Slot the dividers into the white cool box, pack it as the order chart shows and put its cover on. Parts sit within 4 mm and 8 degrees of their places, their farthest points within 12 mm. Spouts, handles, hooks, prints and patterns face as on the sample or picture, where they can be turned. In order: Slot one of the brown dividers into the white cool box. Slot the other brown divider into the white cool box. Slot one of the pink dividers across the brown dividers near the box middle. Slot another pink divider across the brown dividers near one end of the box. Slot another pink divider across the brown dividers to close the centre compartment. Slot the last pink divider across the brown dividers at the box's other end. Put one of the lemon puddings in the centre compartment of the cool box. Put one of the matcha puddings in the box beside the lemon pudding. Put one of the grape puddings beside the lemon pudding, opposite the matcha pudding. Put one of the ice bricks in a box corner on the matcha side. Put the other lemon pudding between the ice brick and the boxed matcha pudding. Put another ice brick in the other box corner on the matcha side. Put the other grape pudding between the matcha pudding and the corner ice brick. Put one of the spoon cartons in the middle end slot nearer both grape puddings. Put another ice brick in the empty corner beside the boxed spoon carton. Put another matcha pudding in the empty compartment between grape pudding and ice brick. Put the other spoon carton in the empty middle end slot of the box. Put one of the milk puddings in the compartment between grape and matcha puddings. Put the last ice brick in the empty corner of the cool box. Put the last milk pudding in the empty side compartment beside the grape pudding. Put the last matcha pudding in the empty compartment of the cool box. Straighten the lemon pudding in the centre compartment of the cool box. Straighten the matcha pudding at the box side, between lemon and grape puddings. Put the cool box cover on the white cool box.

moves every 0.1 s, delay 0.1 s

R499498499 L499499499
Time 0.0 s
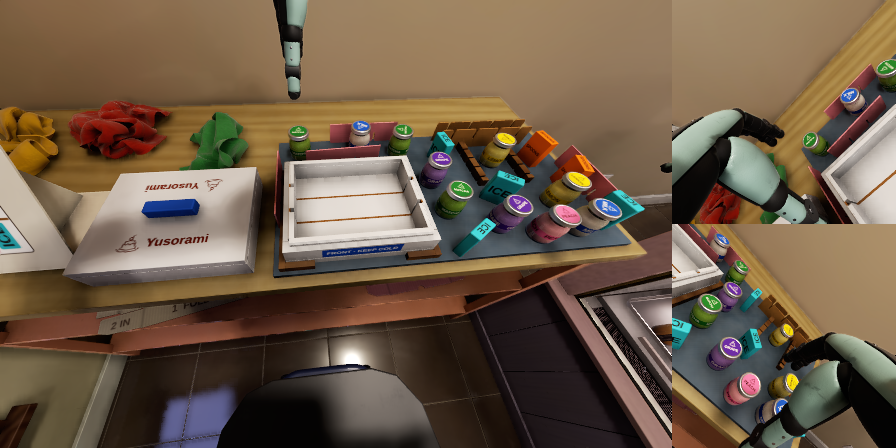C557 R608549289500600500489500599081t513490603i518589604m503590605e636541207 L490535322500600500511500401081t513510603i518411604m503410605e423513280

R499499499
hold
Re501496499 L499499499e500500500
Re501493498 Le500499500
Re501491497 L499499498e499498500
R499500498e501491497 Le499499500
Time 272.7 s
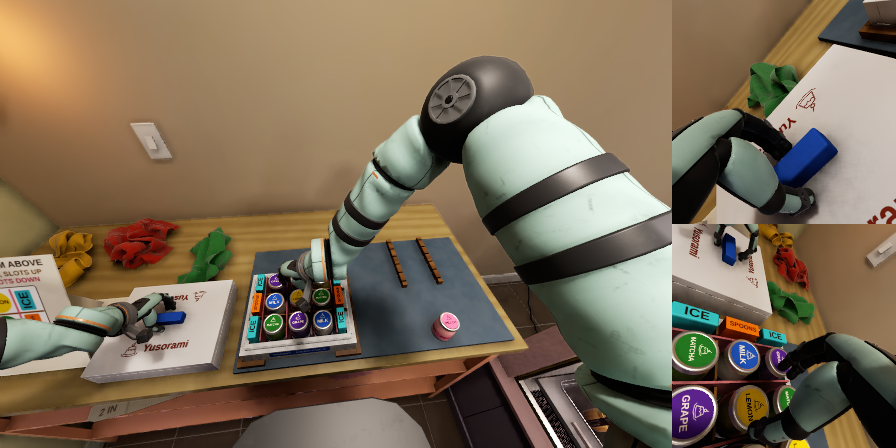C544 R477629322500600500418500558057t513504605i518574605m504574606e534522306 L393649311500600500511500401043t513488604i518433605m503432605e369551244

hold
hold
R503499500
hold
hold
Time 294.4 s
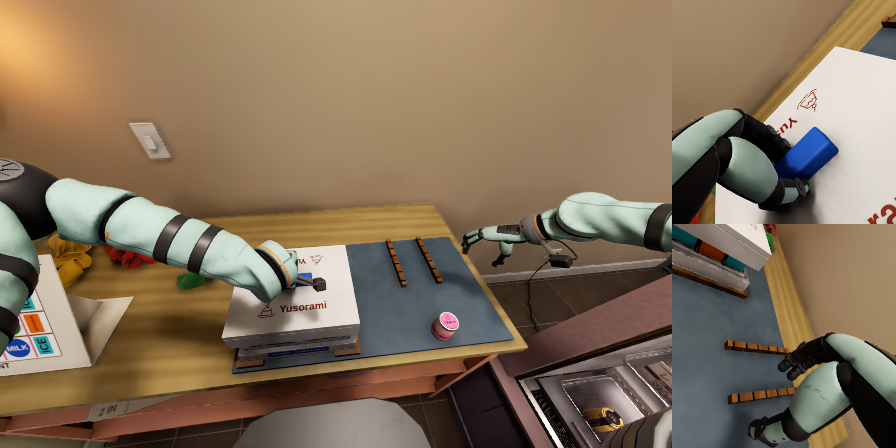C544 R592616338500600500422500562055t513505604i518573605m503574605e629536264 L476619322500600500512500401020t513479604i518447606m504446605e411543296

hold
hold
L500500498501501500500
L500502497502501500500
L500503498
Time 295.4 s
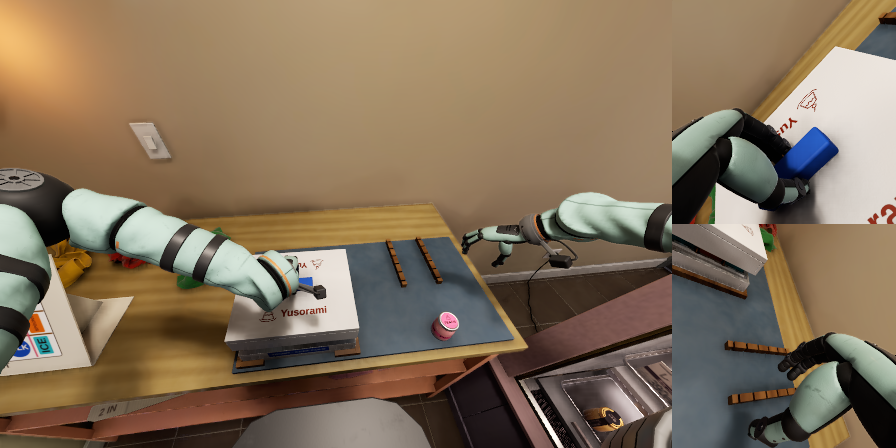C544 R592616338500600500422500562055t513505604i518573605m503574605e629536264 L476625322500600502511502401020t513479604i518447606m504446605e412547297

L499507499
L499505498
L499502498
hold
hold
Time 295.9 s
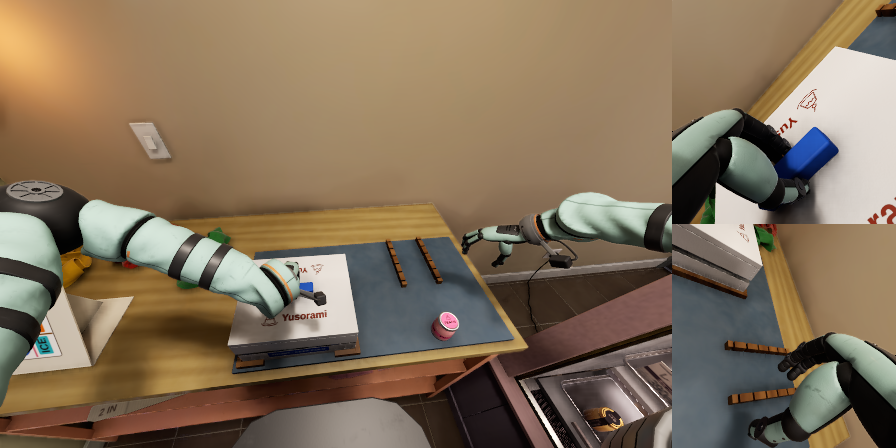C544 R592616338500600500422500562055t513505604i518573605m503574605e629536264 L476629322500600502511502401020t513479604i518447606m504446605e412551298

L500499499501500499500
L500500499502500499500
L499501499
L499502498
L499502498
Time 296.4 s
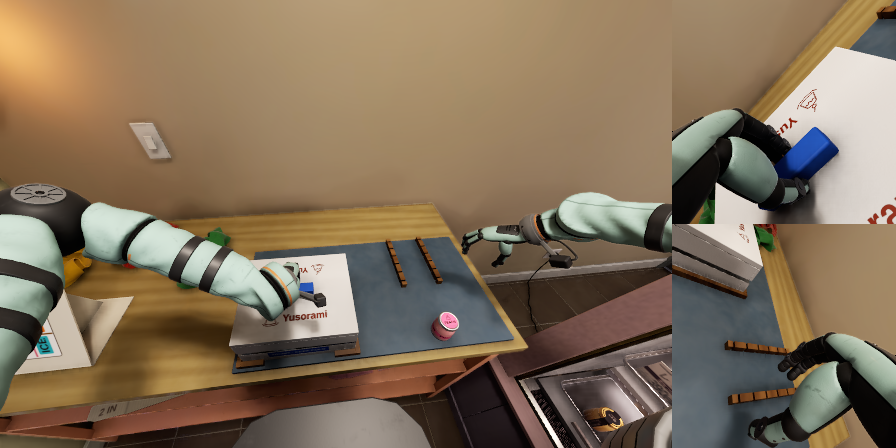C544 R592616338500600500422500562055t513505604i518573605m503574605e629536264 L476630322501600503511503401020t513479604i518447606m504446605e412552298

L499502499
L499502499
L499502499
L499503499
L499503499
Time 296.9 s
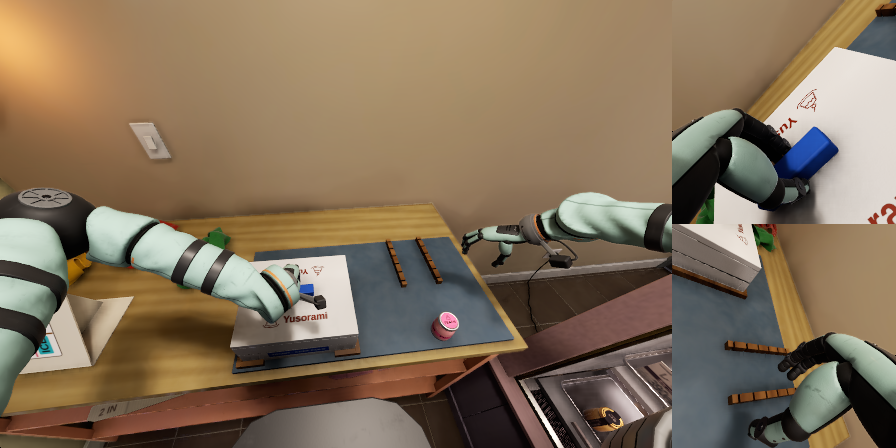C544 R592616338500600500422500562055t513505604i518573605m503574605e629536264 L476632322501600504511504401020t513479604i518447606m504446605e412554298

L499503499
L499504499
hold
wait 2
L500504498
L500507498
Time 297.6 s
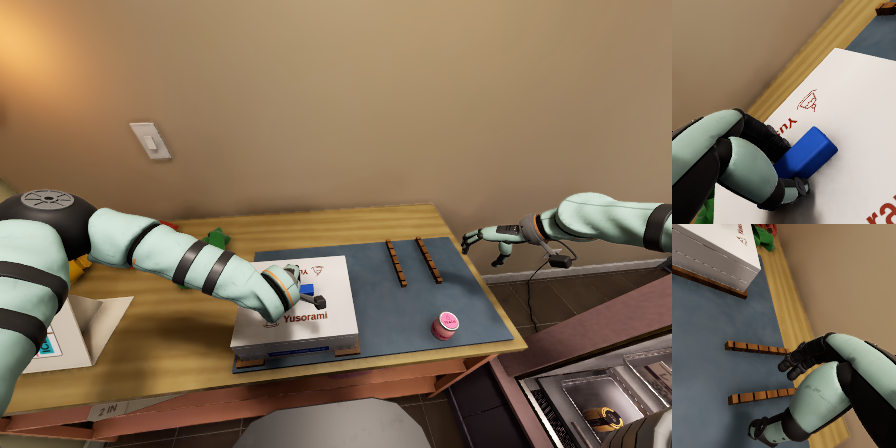C544 R592616338500600500422500562055t513505604i518573605m503574605e629536264 L476632322501600503511503401020t513479604i518446606m504446605e412554298

L499509499
L500508499
L500510499
hold
L499510499
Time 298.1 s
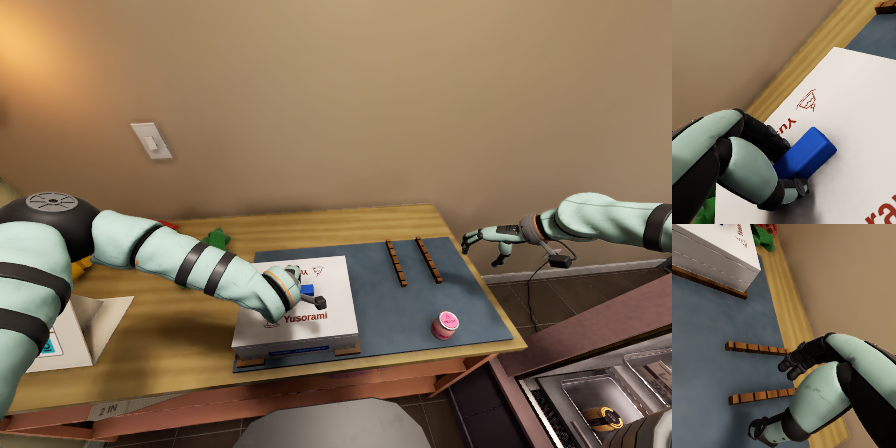C543 R592616338500600500422500562055t513505604i518573605m503574605e629537265 L477633323501600504511503401020t513478604i518446606m504446605e413555299

L499511499
hold
L499511499
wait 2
L499509499t501488497i500510497m500504499
L499507499t500496499i500503499m500501499
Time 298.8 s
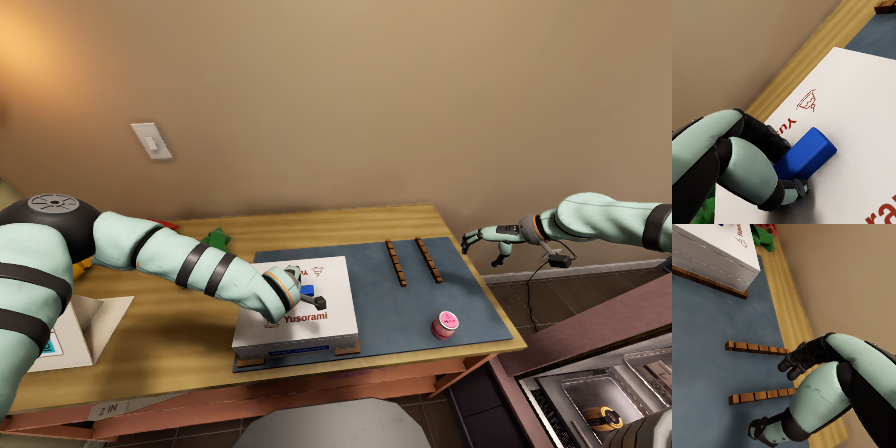C543 R592616338500600500422500562055t513505604i518573605m503574605e629537265 L477634323501600504511504401020t512478603i518446606m504446604e413556299

L499504499t500501500i500499500m500499500
L499502499t500501500m500499500
Lt500502500i500498500m500498500
L499502498t500502500i500497500m500497500
Lt501506501i500492500m500494500
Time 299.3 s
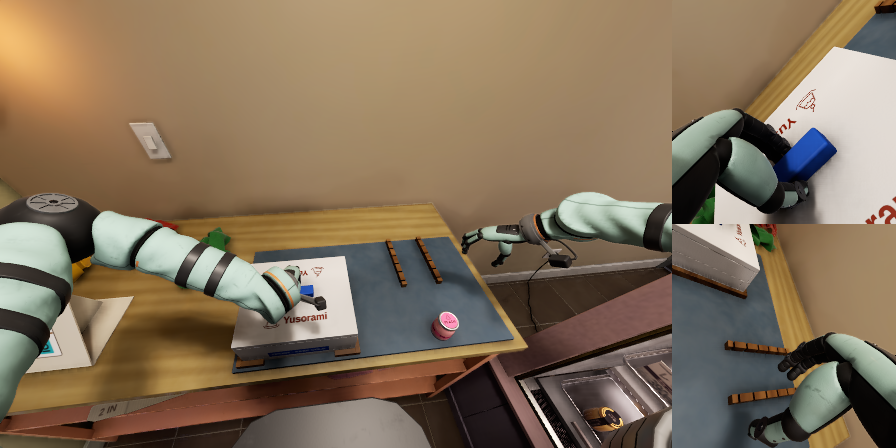C544 R592616338500600500422500562055t513505604i518573605m503574605e629536264 L477634322501600503511503401023t512480603i518445605m504444604e412555298

Lt501508502i500489500m500494501
L499500499t501509502i500489500
L499498499t501510502i500495500m500497501
L499490498t501509501i500501500
L498479498t500507500m500499500
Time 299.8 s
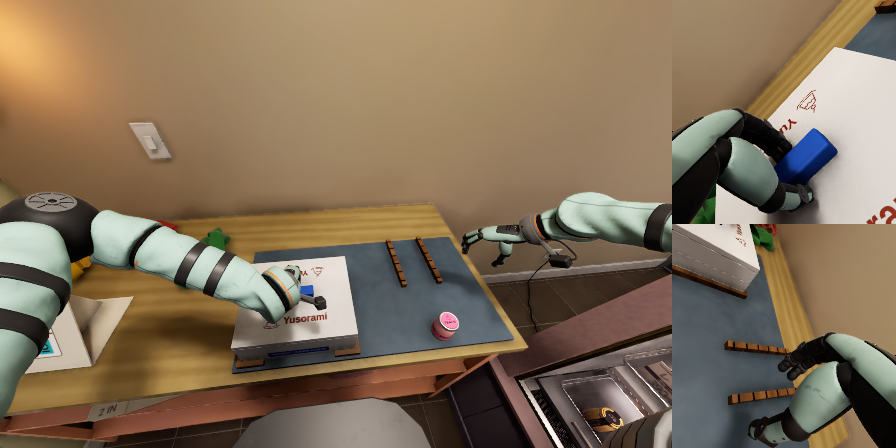C544 R592616338500600500422500562055t513505604i518573605m503574605e629536264 L477633322501600503511503401039t513487605i518434605m503437605e412555298

L494467498t500499500
L487460498t500494500
L473463497499500500500
L460472496e462475472
L452483496
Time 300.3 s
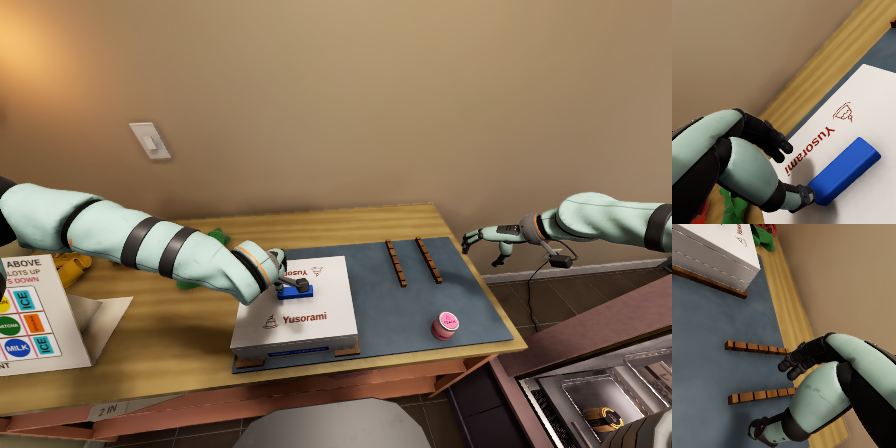C544 R592616338499600500422500562055t513505604i518573605m503574605e629536264 L468615321501600503511503401037t513486605i518436605m503437605e404542292

L449492496
L451497496
L457499496
L468500496
L479499498499500501500
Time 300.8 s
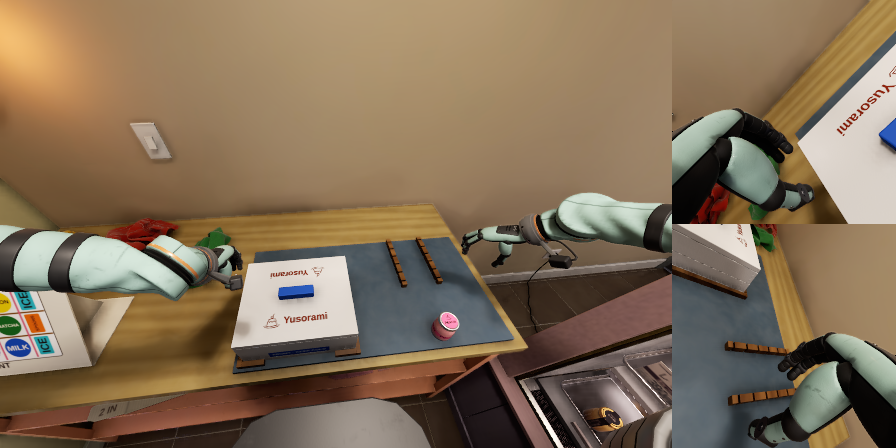C544 R592616338500600500422500562055t513505604i518573605m503574605e629536264 L443613319501600503511503401036t513485605i518436605m503437605e383539272

L489499499
hold
hold
hold
hold
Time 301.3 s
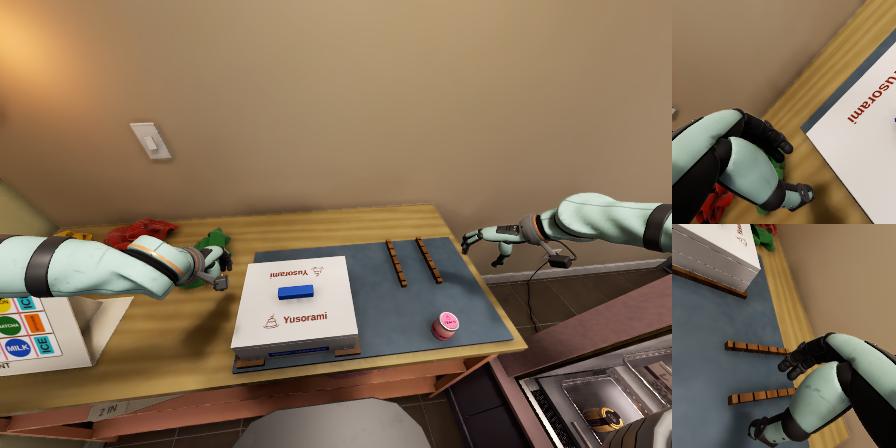C544 R592616338500600500422500562055t513505604i518573605m503574605e629536264 L439613319500600502511502401036t513485605i518436605m503437605e379538266

hold
hold
hold
hold
hold
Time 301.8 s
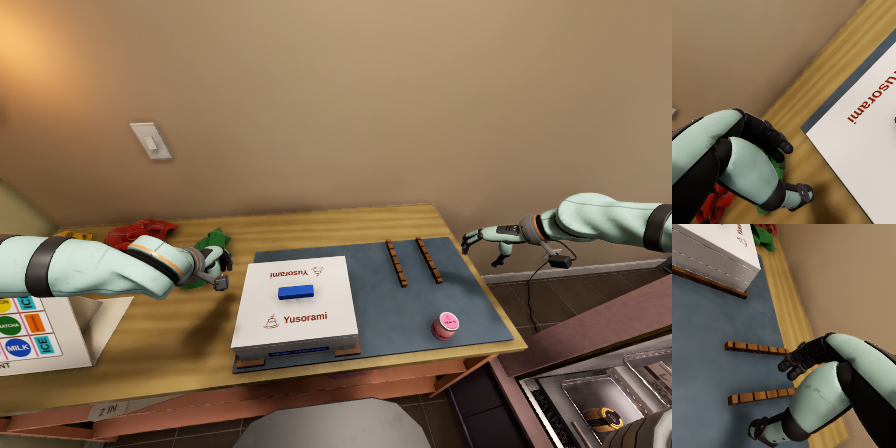C544 R592616338500600500422500562055t513505604i518573605m503574605e629536264 L439613319500600502511502401036t513485605i518436605m503437605e379538266

hold
hold
hold
hold
hold
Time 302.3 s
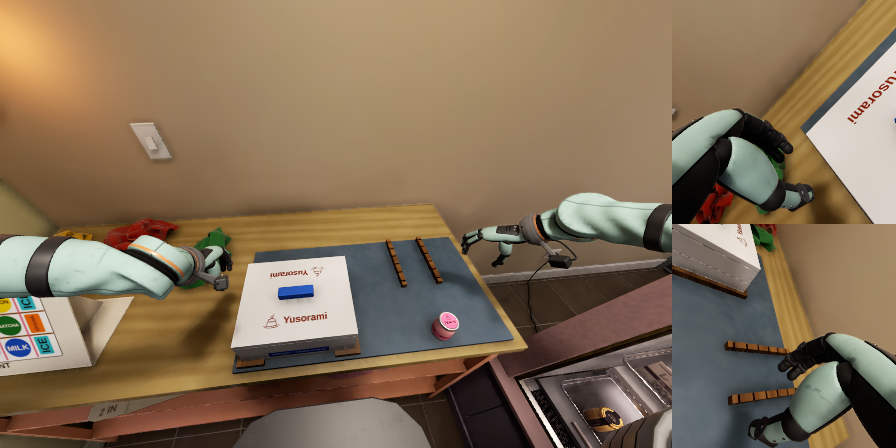C544 R592616338500600500422500562055t513505604i518573605m503574605e629536264 L439613319500600502511502401036t513485605i518436605m503437605e379538266

done
